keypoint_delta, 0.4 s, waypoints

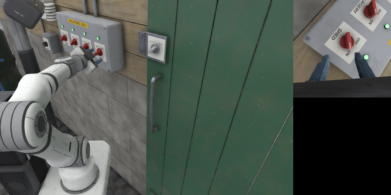R -241 339 876, 27 16 95, -62 -73 29, 50. Camera 1579, 0 55 84, 100 -1 0

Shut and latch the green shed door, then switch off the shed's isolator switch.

R460502520522500487524504498
